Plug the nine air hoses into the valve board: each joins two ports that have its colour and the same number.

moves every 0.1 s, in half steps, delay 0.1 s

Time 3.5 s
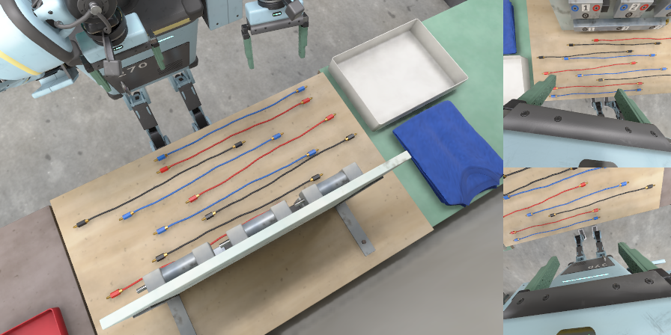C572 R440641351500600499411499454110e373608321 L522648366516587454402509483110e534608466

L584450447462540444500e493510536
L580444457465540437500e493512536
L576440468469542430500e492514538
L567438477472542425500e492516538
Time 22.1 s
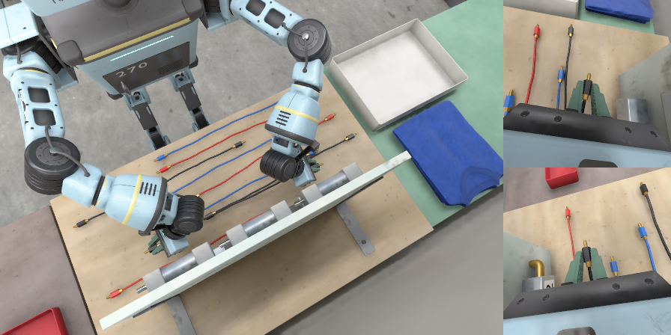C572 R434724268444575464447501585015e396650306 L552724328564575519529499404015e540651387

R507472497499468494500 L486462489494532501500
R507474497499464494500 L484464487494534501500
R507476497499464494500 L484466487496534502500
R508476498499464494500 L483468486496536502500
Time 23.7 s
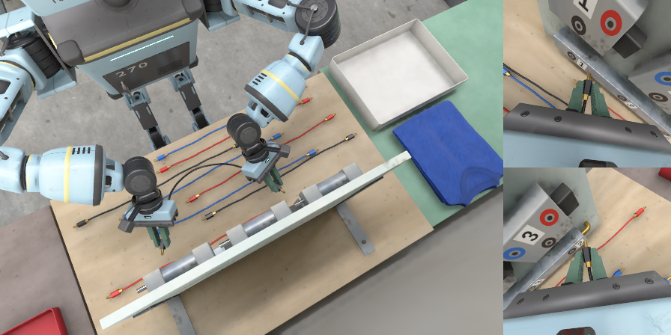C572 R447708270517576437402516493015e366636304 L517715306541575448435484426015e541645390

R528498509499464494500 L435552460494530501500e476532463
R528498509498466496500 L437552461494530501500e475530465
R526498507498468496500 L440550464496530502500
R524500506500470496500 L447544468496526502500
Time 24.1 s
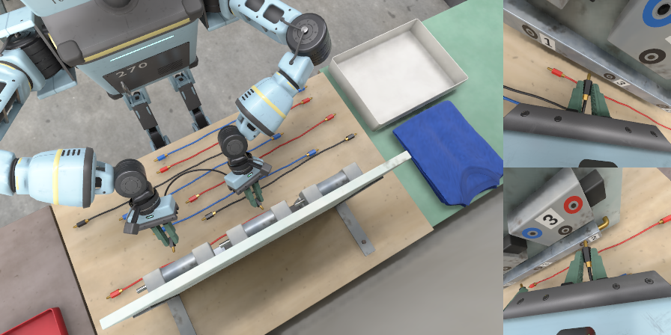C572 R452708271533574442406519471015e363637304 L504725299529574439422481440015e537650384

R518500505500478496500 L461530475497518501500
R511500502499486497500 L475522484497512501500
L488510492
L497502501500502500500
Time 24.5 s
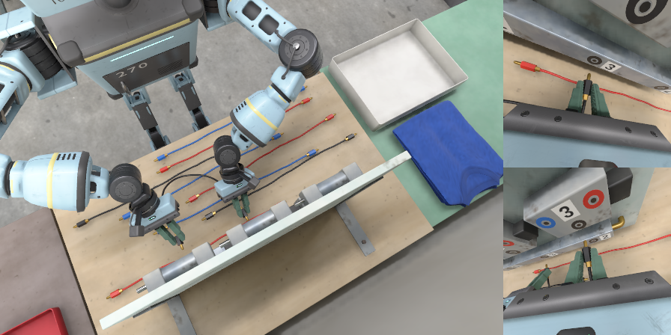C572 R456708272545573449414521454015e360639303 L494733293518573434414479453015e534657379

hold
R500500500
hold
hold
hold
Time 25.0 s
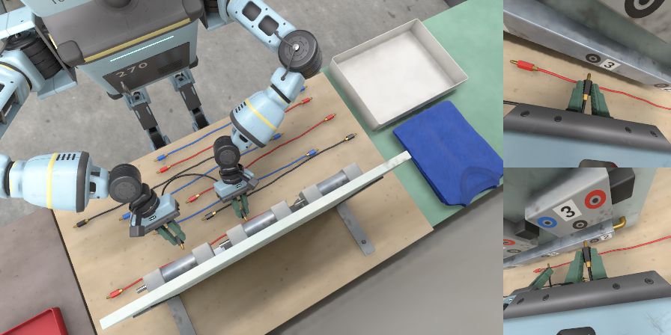C572 R456708273545573449414521454015e360639303 L494732293518573434414479454015e534656379

hold
R504496493 L503496495
R507492485500498500500 L507490490500502500500
R510490480 L510486485502504501500
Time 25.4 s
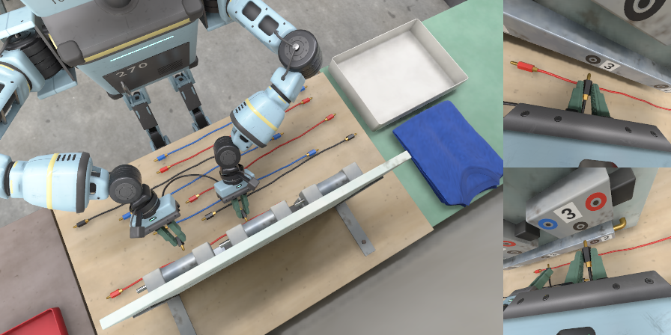C572 R457707271545573449414521454015e360638303 L495731292517573434414479454015e534656379

R512490477500498500500e515490503 L513486484502504501500
R513494480e512496500 L510492485
R509498482e510500499 L510496485
R507502485 L507500485
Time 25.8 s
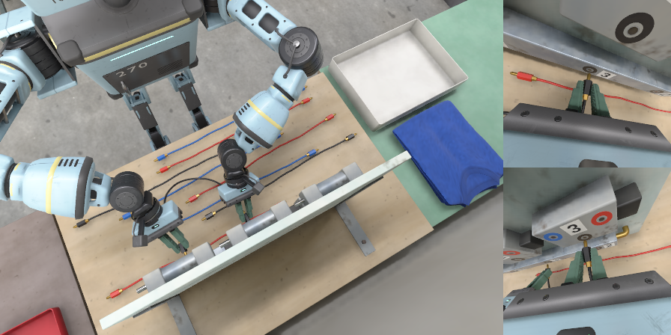C572 R459706267545573449414521453015e363638303 L497730289516574434413479456015e533654379

R507500485 L507500485
R505500489 L505502489
R505500492 L505500492
L503498492
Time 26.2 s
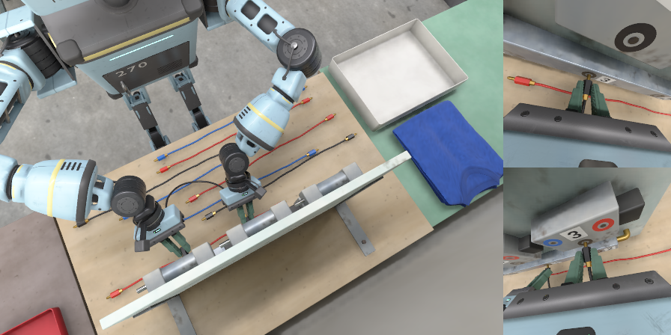C572 R460706265545574450414521453015e364638303 L498730287516574435413479455015e533655379

hold
hold
L506498487
L509498482
R504500493 L511498476497500498500
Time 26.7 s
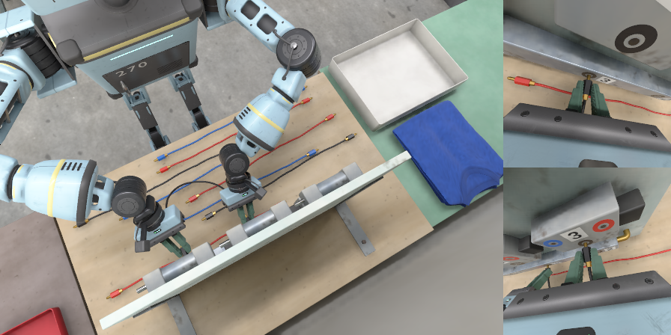C572 R460706265545574450414521453015e365638303 L498730286516574435413480455015e532655378

L513498473494500498500
L513498473494500498500
L516498468492500497500
R508500488 L519500463
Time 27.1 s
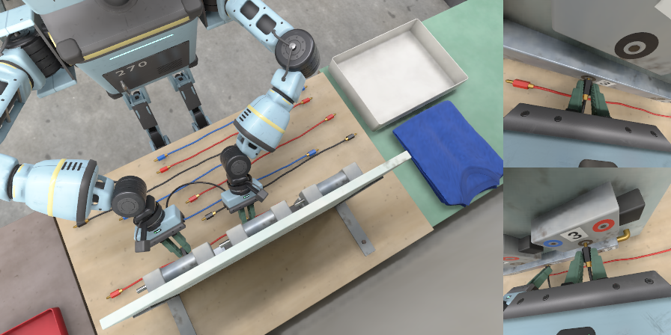C572 R460706265545574449414521454015e365638303 L499730285516574435413479455015e532656378

R512500482 L521500461
R514500475 L518500464492500497500
R516500472495500497500 L516498468
R517500470 L509498482497500498500
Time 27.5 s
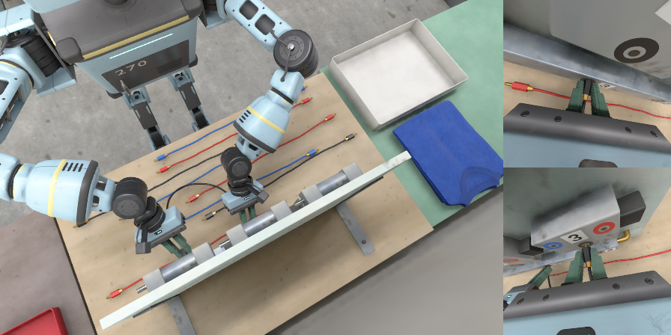C572 R461706264545574450414520454015e366639303 L500730284516574434413479456015e531656378

R520500465 L502498494498500499500
R520502465493500496500 L499498497
R518500464
R519500463
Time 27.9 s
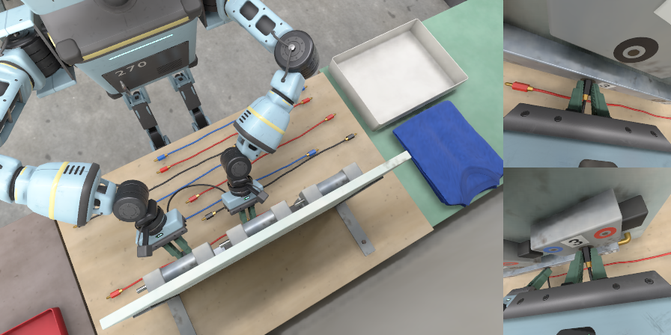C572 R461706262545574449414520453015e367639303 L500730284517574434413480455015e532656378

R517500466
R509500482496502495500 L497498501
R501500498498500496500 L496498502
R501498503
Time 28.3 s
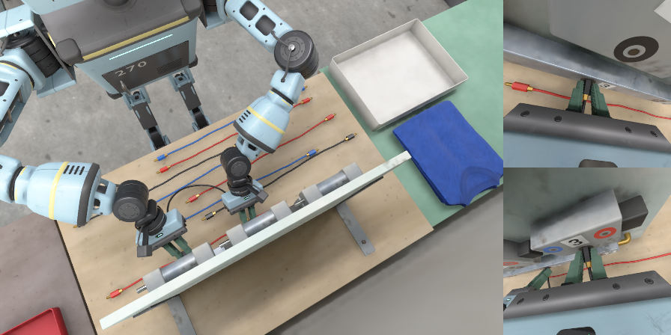C572 R461706262545574450414521453015e365639303 L500730284517573434413480455015e532656378

R502498501498500499500 L498496503
hold
hold
R502498501500500500510 L498498503500500500510
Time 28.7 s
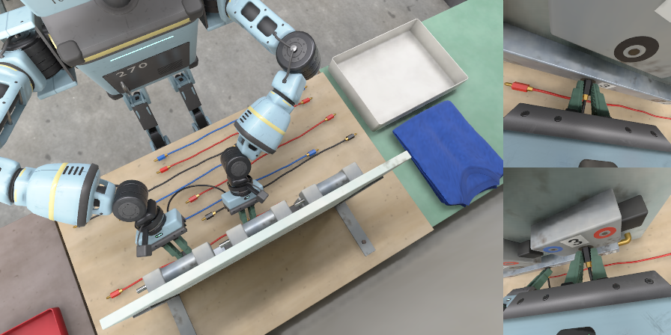C572 R461706262545573449414521453015e365639303 L500730284517573434413480456015e532656378

R501498503500500500506 L498498503500500500506
R501500503
hold
R500500500 L499500502
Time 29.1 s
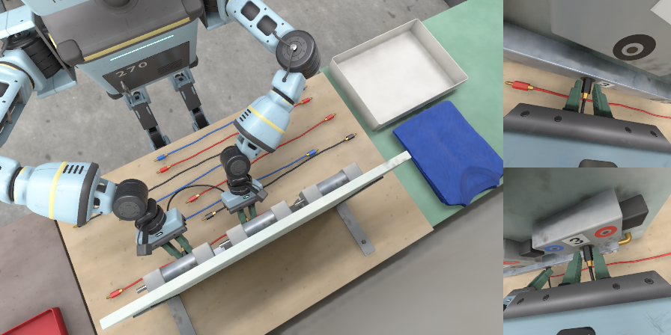C572 R462706263545573449414521453021e365639303 L499730285517573434413480456021e532656378

R495496508 L496496509
R488492518 L491492521
R477486532500502500500e477482506 L486486536e511480512
R469482544500504500500e466480509 L483484548502498501500
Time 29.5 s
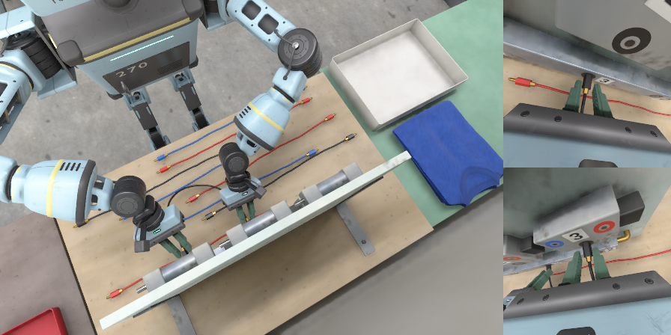C572 R459704267545573449414521454021e362637304 L497728289516573434413480456021e534653380

R460482550500508500500e469478511 L491482554502492501500
R454486549501516503500e472480510 L503484554503484499500
R449496546501526506500e483484508 L521494552504474498500
R448498540501532506500e493484507 L534496543504468498500
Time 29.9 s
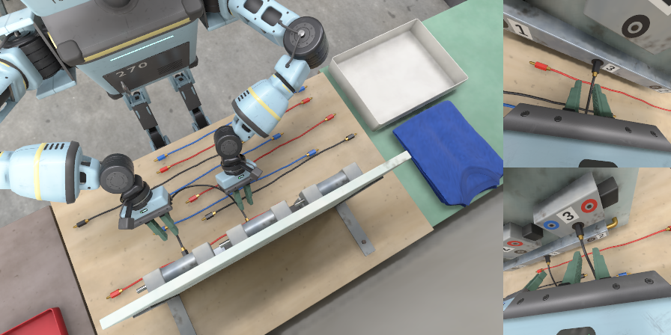C572 R449701277538574444409520464021e356633306 L498725301524574438418481445021e537650384

R447500535501534506500e500484507 L542498539506464499500
R447502535501536506500e506484506 L545500541506464499500
R446504536501538506500e513484506 L546500539504464498500
R450506537503538507500 L546502539506462499500
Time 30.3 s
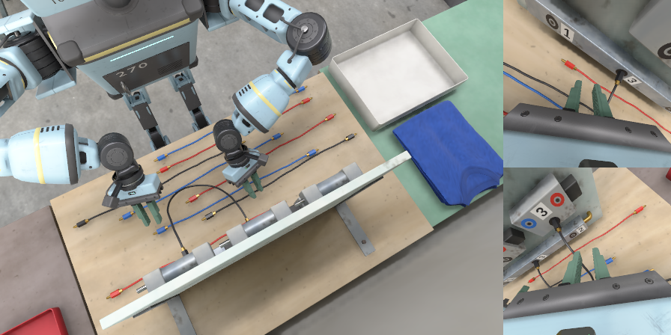C572 R437701285519575437402517490021e357629307 L508725309541576449436484425021e538649385

R456516538503538507500 L545506541507462497500
R463520538501538506500 L544506538507464497500
R468530541501538506500 L546510539506464499500
R475534543501536506500 L546510539504462498500
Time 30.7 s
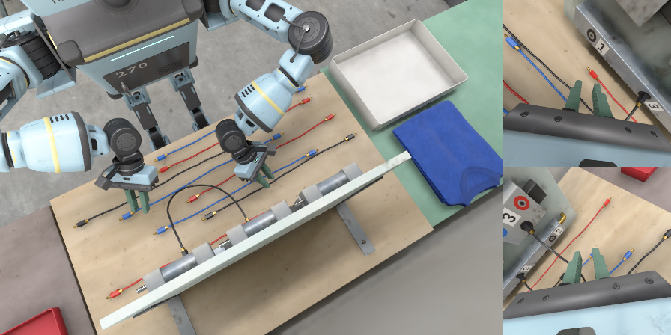C572 R429705294498577436403513518021e364629307 L518726318553577465459488410021e539650386

R475538546503536507500 L545512541505462496500
R476538544503538507500e557516496 L543512540507464497500
R476540544501538506500e554516497 L545514541506464499500
R479542544501538506500 L548514540506462499500
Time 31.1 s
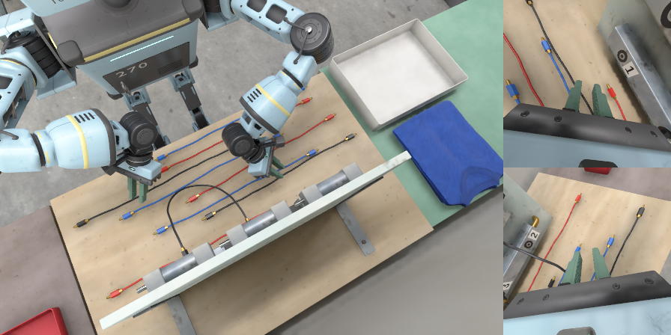C572 R423714303477577441411508545021e376632306 L528729327562577485486492401021e541652388

R482546543501538506500 L546516539506462499500
R484548542501536506500 L544518538504464498500
R486552543501536506500 L546524539504464498500
R488554545502536504500 L546524539506464499500
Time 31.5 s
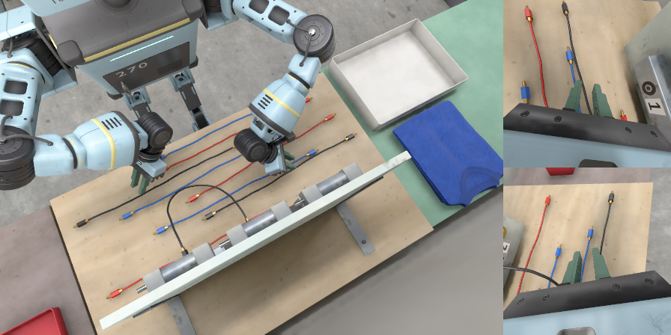C572 R419724313458576450427504568021e387641305 L538733335564577506514496401021e543656390

R490558546502538504500 L546524539507464497500
R491554540501536506500 L543522537506464499500
R497546527501530506500 L536520533504468498500
R505538508502524504500 L530516527504476498500
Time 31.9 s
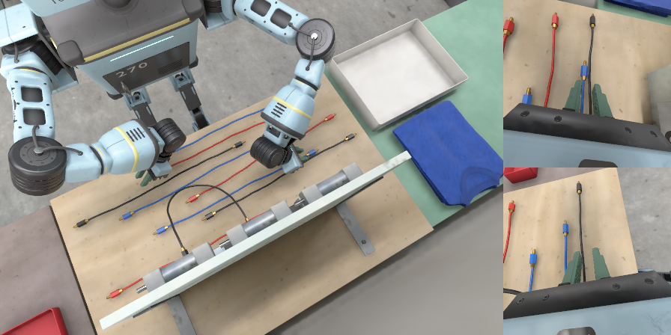C572 R417736321444574464447501585021e395652305 L548738343561575525540499408021e545660392

R515526481502518501500 L520510517503484499500
R524514459500510500500 L511504509500492500500
R531504444 L503502502500496500500
R534500436e508498503
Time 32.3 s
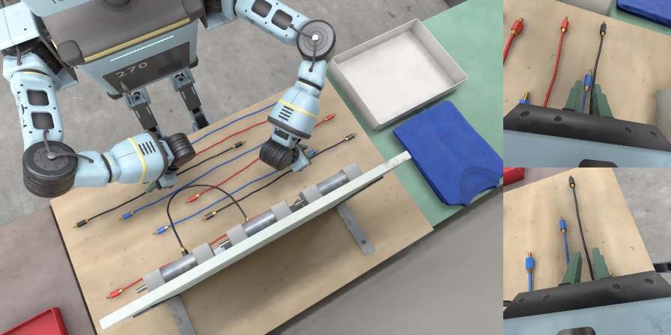C572 R421740315440574470455500589021e396656305 L551740346559575531547500412021e546661392

R537500431501500498500e509498504
R536500430e511502505
R536498430 L500498500
R536500433
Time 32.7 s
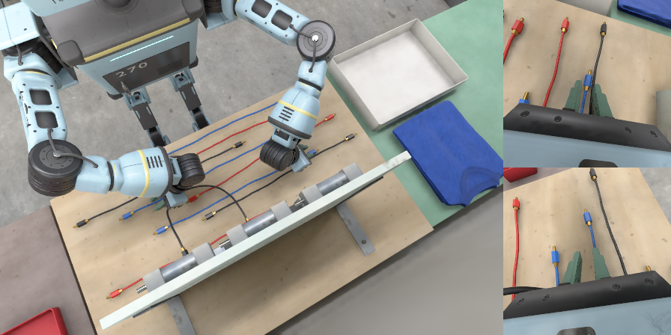C572 R430740298440574470455499589021e399657306 L551740346559574532547500412021e545662392

R533500438
R529500445
R522500459
R515500474
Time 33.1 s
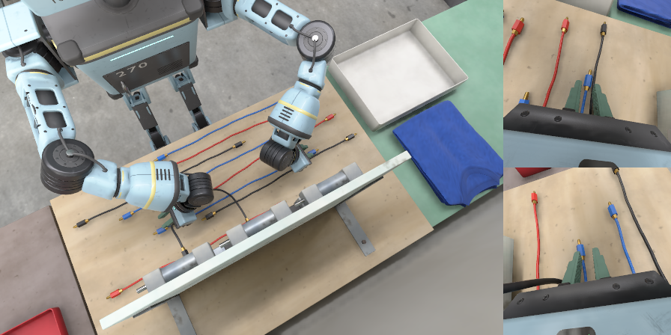C572 R436740287440574470455499589021e402659308 L551740346559574532547500412021e545662392

hold
R502500497
hold
hold
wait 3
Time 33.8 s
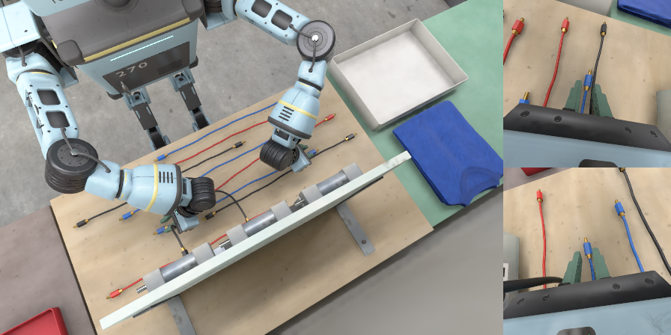C572 R437740285440574470455500589021e404660308 L551740346559574532547500412021e545662392

R491506496500498500500 L508506505500502500500
R482512495500496500500 L518514509500504500500
R478518493501496498500 L523518512
R481520492 L521518511500502500500
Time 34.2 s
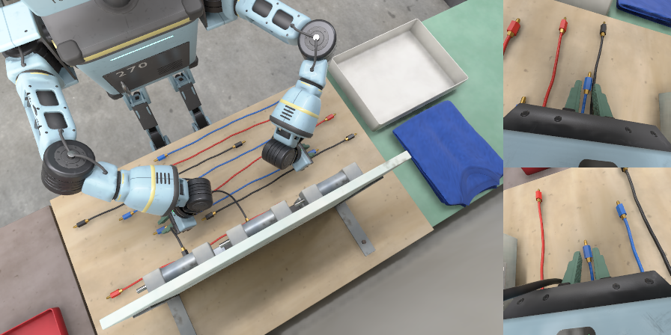C572 R434742284441574469453500588021e401661307 L554742347559574530546500411021e547662394

R486518496500498500500 L513516509500502500500
R492512502 L505512508
R493506507 L497508512
R492504512 L493504515
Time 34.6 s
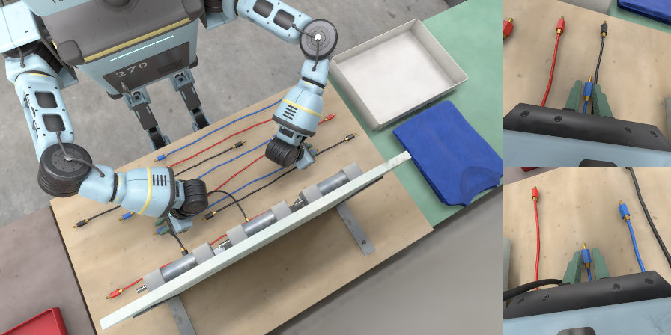C572 R432745284441574468452500588021e400662306 L555745349560574530545500411021e548663396

R492508512 L494508513
R495512508 L496512509
R498516503 L498514503
R500512500 L500510500
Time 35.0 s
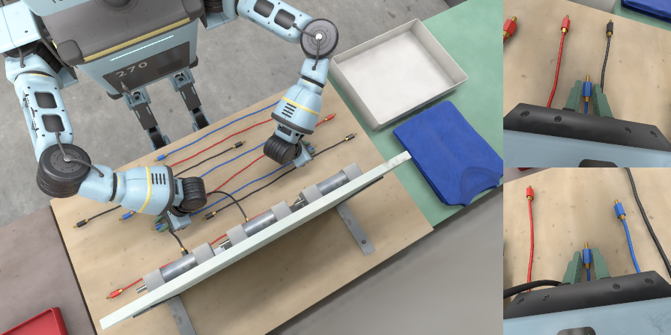C572 R431747286441574468452500588021e399663306 L554747351560575530545500411021e548665396

R500506500 L500506500
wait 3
L500504500500500500500
hold
hold
R500504500500500500479 L500504500500500500479
